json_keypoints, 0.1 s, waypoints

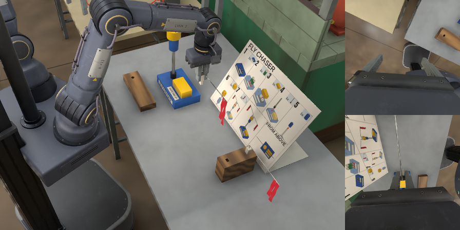R 456 -364 267, 1 3 -100, -94 34 0, 13. L 381 280 292, 0 0 -100, 0 -100 0, 110. Base. Camera -291 -984 1109, 48 49 -73, 72 -69 1
{"right": {"points": [454.6, -367.3, 386.9, 471.8, -369.6, 267.0, 441.0, -358.4, 266.9]}, "left": {"points": [381.6, 279.4, 412.4, 381.3, 214.6, 292.3, 381.3, 344.6, 292.4]}, "base": [0.0, 0.0, 0.000]}

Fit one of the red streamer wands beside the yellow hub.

{"right": {"points": [472.7, -319.1, 408.7, 484.2, -316.7, 288.9, 465.4, -309.9, 288.9]}, "left": {"points": [381.5, 279.2, 412.5, 381.4, 214.2, 292.4, 381.4, 344.2, 292.5]}, "base": [0.0, 0.1, 0.000]}
